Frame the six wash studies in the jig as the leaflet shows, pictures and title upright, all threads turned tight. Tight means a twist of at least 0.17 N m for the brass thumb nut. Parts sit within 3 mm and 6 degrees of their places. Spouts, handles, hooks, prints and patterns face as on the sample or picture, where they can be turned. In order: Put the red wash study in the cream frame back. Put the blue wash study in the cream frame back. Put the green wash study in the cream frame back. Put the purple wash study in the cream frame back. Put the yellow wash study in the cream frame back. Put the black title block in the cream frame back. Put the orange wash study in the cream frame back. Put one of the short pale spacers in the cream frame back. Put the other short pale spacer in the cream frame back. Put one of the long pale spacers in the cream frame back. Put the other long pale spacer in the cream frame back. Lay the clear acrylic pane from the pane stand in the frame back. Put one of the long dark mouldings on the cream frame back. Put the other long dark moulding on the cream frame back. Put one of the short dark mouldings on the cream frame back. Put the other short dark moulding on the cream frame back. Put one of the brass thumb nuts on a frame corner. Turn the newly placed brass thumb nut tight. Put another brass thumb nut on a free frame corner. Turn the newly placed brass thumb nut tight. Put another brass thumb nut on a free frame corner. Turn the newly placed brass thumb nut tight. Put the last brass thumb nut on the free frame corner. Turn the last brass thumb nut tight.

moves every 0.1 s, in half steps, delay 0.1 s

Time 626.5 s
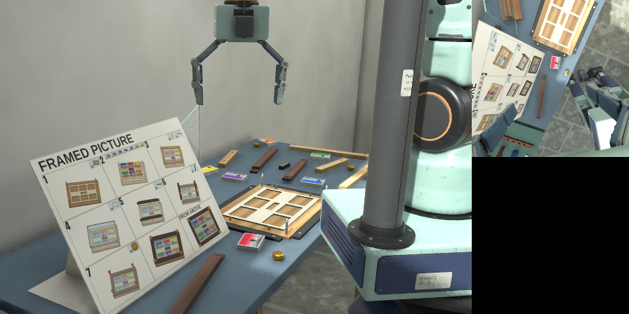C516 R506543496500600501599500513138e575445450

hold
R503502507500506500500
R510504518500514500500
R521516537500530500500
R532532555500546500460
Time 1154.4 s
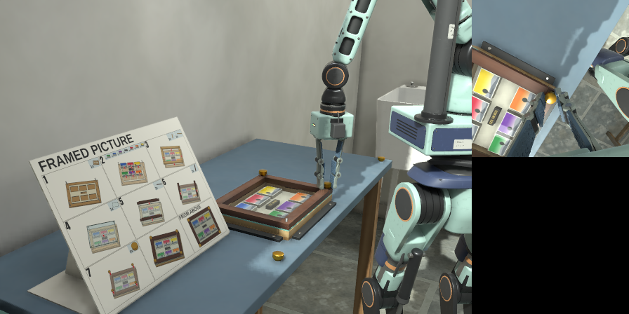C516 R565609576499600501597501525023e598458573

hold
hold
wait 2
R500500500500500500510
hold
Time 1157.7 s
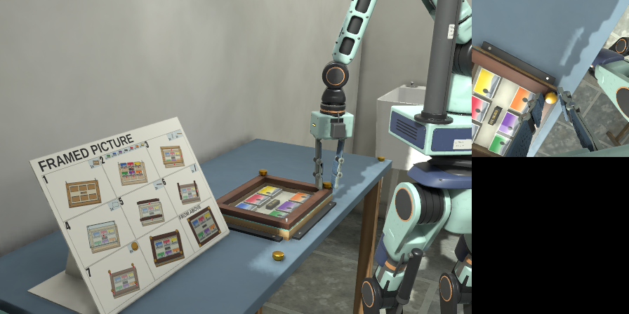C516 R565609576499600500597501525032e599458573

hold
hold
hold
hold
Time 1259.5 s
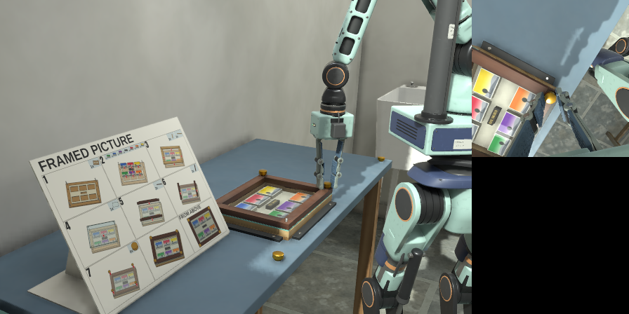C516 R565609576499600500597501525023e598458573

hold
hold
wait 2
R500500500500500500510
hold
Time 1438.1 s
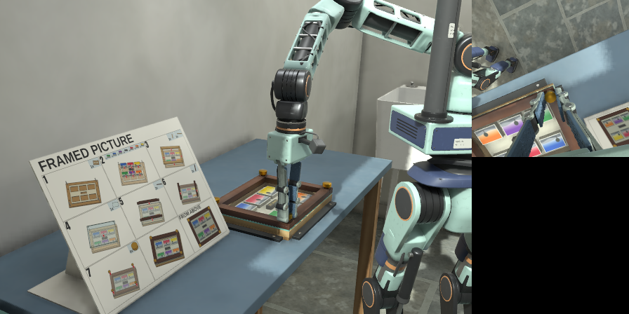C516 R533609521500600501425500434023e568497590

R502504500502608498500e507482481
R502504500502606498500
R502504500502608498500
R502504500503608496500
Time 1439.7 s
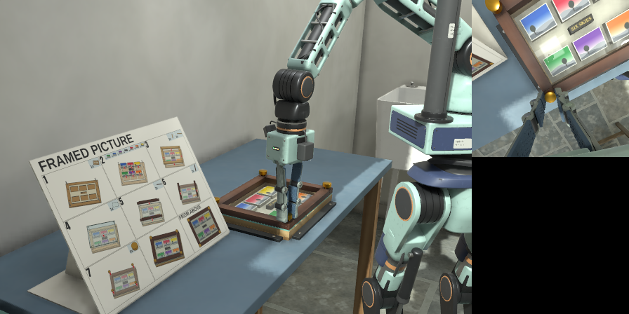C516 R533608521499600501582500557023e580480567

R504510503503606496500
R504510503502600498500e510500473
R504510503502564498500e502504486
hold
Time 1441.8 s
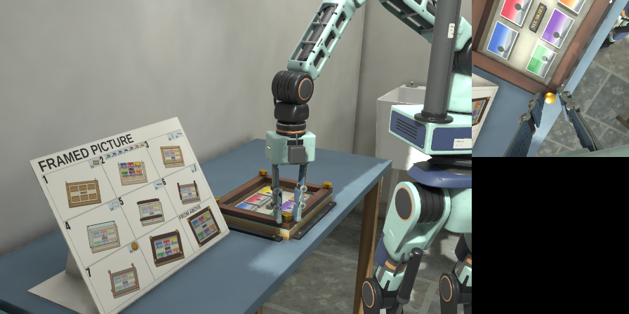C516 R533609521500600502590499544032e580481566

R500500500498382500500
R498500500498382500500
R500500500498382500500e478520539
R500498500498382500500
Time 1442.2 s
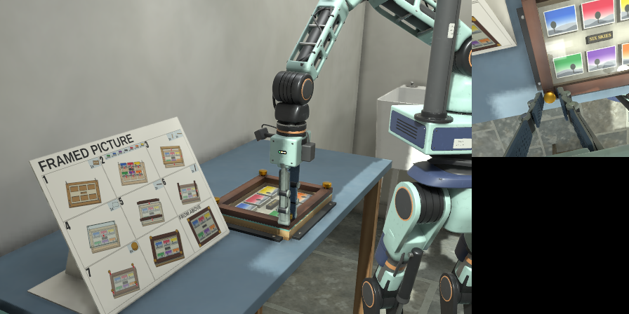C516 R533609521500600501522499597032e576484573

R500500502498382500500
R500500500498382500500
R500500500498382500500
R498498500498382500500
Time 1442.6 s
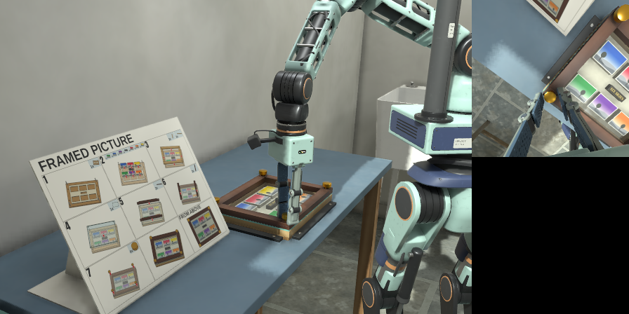C516 R533609521500600501438499579032e572488580

R500500498498382500500
R500500500498382502500e486528528
R500500500498382502500
R500500500498382500500
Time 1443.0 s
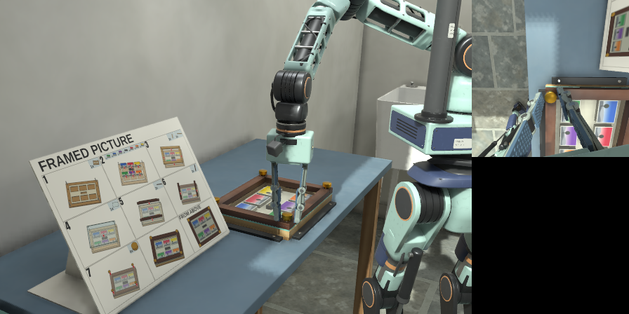C516 R533609521500600501400500502032e570494587

R500500500500382500500
R500500500500382502500
R500498500498382502500e491526523
R500500500498384500500
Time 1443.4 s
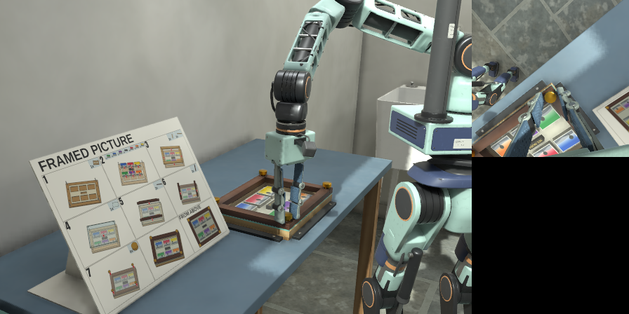C516 R533609521500600502436501423032e568499591

R498500500498384500500
R500500500498386502479
R500500500500422502500
R500500500500468500500
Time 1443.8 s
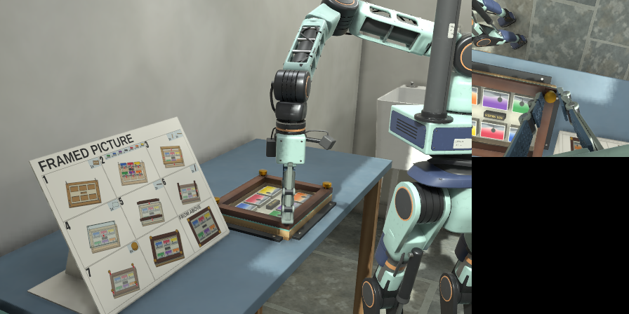C516 R533609521500600501508501400024e567503593

hold
hold
hold
hold
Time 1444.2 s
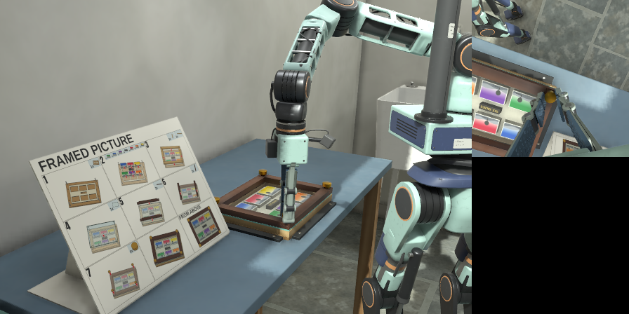C516 R533609521501600502510502400023e566503593

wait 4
R500498498
hold
hold
R500498498500544500500e500498498
R500498498500590500500
R500498498500608500500
R500500498502608498500
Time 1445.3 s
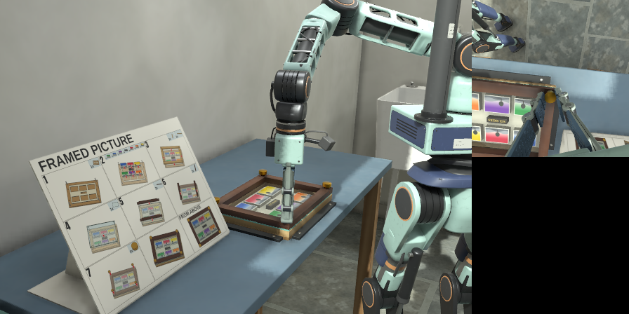C516 R533609521500600501467501406023e567500592

R500500498502606498500e507482483
R502500500502606498500
R502500500502608498500
R502500500502608498500e507480479
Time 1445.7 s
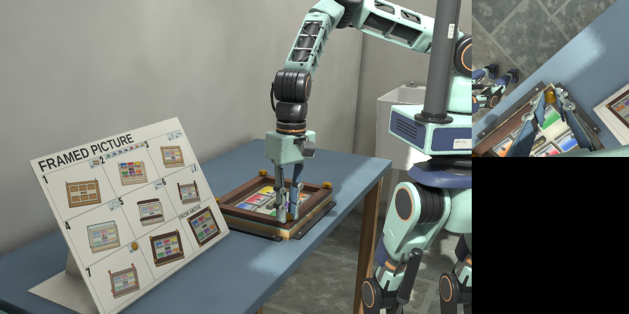C516 R533609521500600501409500459023e569495588

R502500498503608496500
R502502500503608496500
R502502500502608498500
R502502500500608498500e509482479
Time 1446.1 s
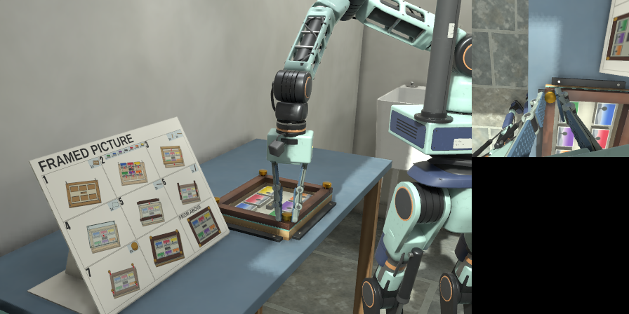C516 R533609521500600501407499538023e571491583

R502502500500608498500
R502502500502608498500
R504504501502608498500
R504504501502608498500e512486475
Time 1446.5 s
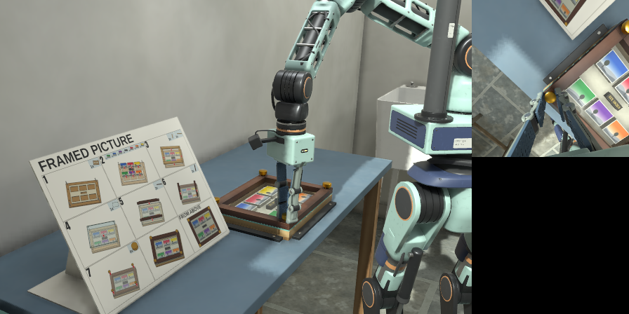C516 R533609521500600501464499593023e574486577

R504504501502608498500
R504504501502608498500
R504506501502608498500
R504506501502608498500
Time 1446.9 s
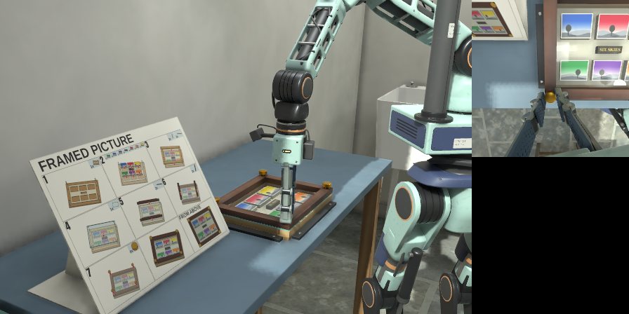C516 R533609521500600501543500590023e577482572

R504506501502608498500
R504506501505608497500e513496468
R504508501505606497500
R504508501502600498500
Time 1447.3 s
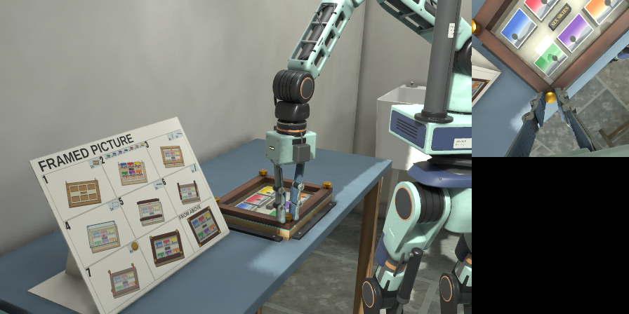C516 R533608521500600501595500530023e581480564

R504508501502562498500
hold
R504506501500504498500
hold
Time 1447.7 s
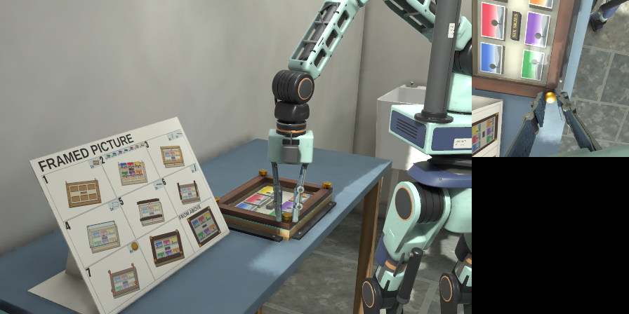C516 R533608521500600501600500492023e582479562

R500500500500500500500
hold
R500500500500498500500
hold
R500500500500498500510
R500500500500500500509
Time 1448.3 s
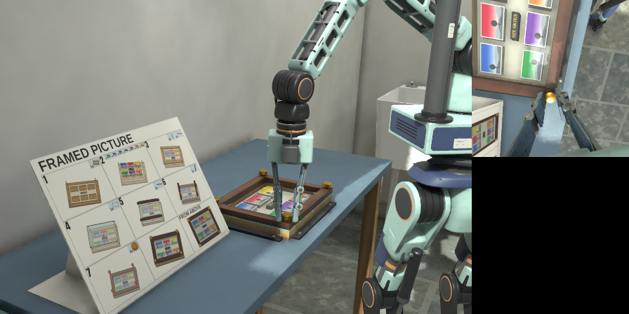C516 R533608521500600501600500492024e583479562

hold
hold
R500500500500496500500
R502502500500458498500
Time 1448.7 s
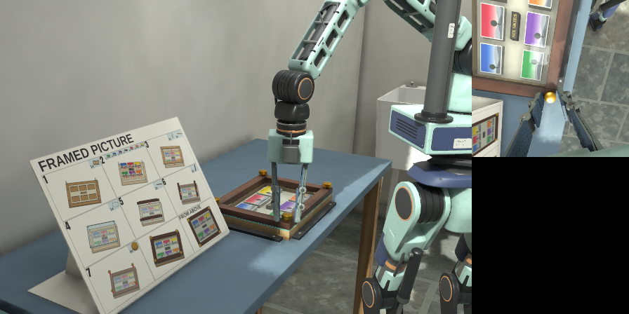C516 R533608521500600501600500493032e582479562

R502506500500412498500
R502506502498388500500
R502502500498382500500
R502500498498382500500
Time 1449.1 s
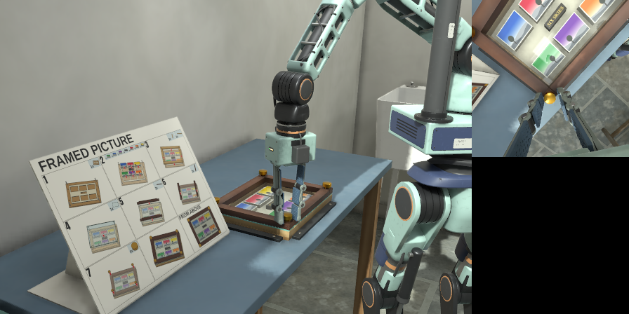C516 R533609521500600502577499564032e579481568

R500500498498384500500
R498500502498384500500e478520541
R498500500498384500500
R498500500498384500500
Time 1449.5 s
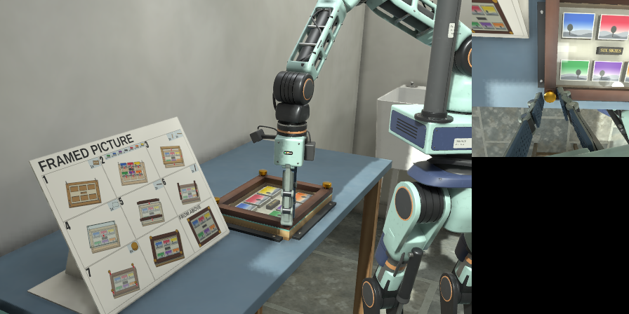C516 R533609521500600502499498600032e575485576

R500498500498384500500
R500498500498382500500
R500500500498382500500
R500500500498382500500
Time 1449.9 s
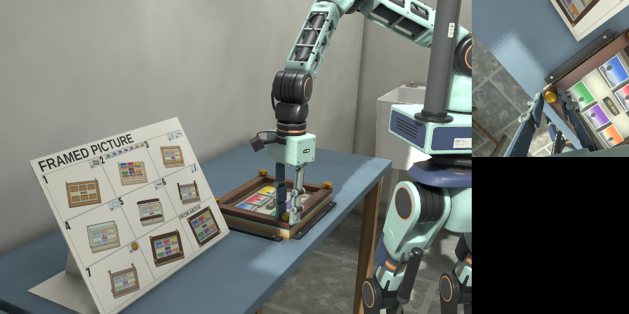C516 R533609521500600501422500562032e572490582

R500500500500384500500e486530528
R500500500498384502500
R500500500498384502500
R500498500498384500500
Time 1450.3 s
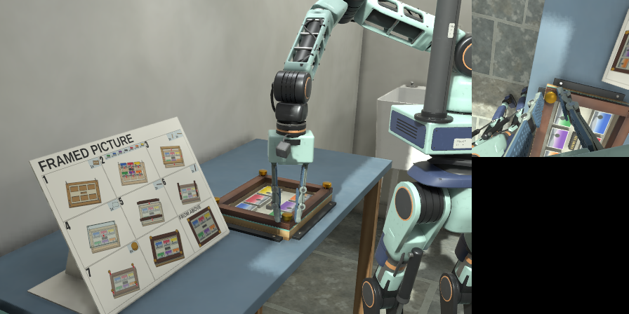C516 R533609521500600501402500479032e569495588

R500500500500382500500
R498500500498382502500
R500500500498384502500e491526519
R500500500500382500500
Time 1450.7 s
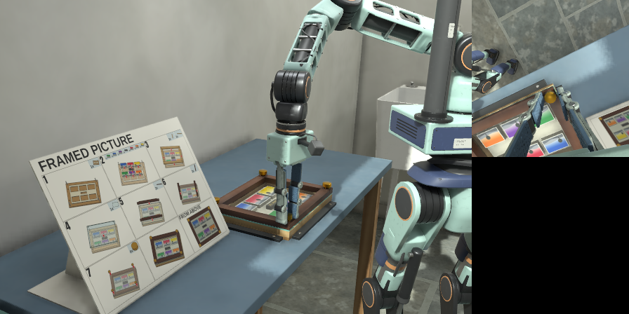C516 R533609521500600501454501411032e567501592

R500500500500384500480
R500500500498424500500
R500500502498470500500
hold
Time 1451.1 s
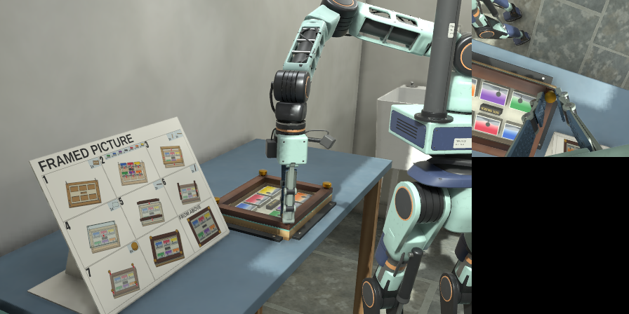C516 R533609521501600501510501401023e566504593

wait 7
R500500502
hold
hold
R500500502500544500500e502494500
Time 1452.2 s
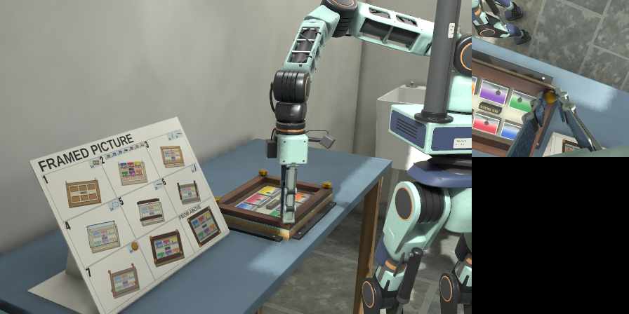C516 R533609521501600501510501401023e566504593

R500502502502586500500
R500502502502602500500
R500502502502606500500e506480487
R500502502502604498500
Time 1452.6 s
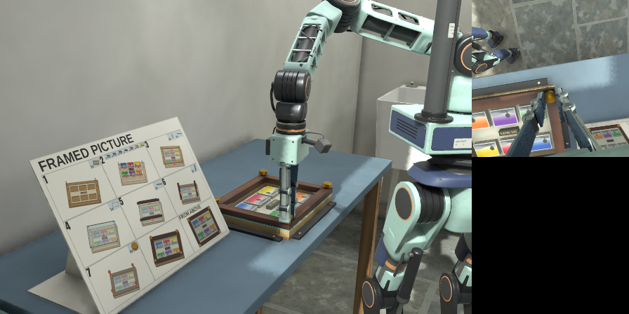C516 R533609521500600501443501418023e567500592

R500502502502602498500
R502502500504602499500
R502504500505602497500e507484479
R502504500503604496500
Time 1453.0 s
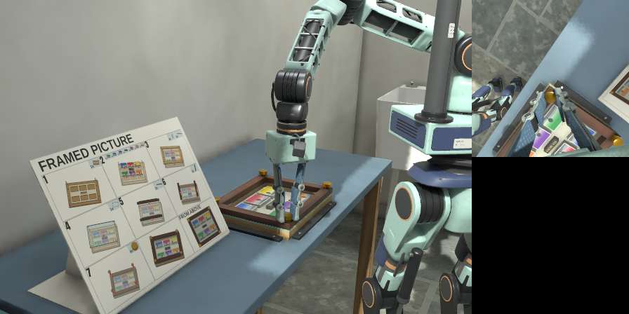C516 R533609521500600501402500481023e569495587

R502504502502604498500
R502504502502604498500e507484479
R502504502502604498500
R502504500502604498500
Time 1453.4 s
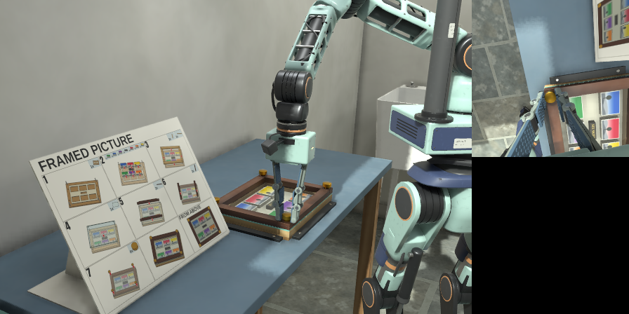C516 R533609521499600501417499556023e571490583

R502506500502602498500
R502506500502602498500
R502506502502604498500
R504506503502604498500e509490477
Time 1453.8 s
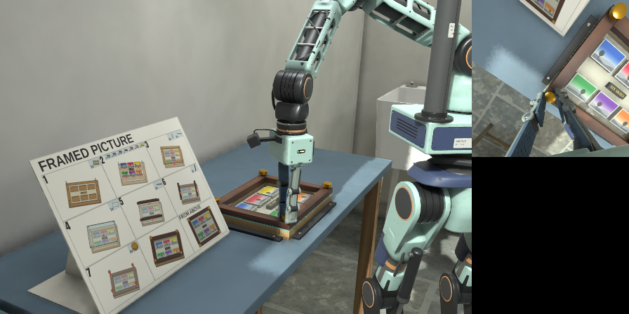C516 R533609521500600501481499598023e574486577

R504506503502602498500
R504508503502604498500
R504508503502604498500
R504508503502602498500
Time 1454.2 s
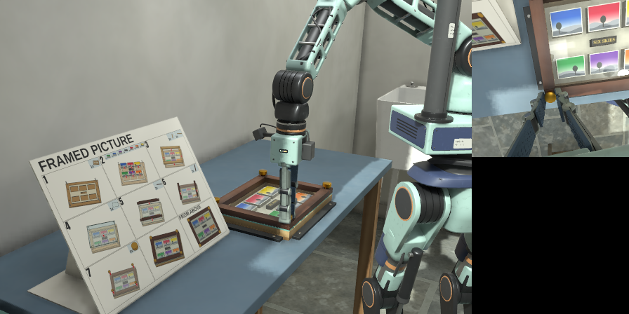C516 R533609521500600500555500583023e577483572

R504508503504602499500
R504510503505602497500
R504510503503602496500
R504510503502604498500e513498470
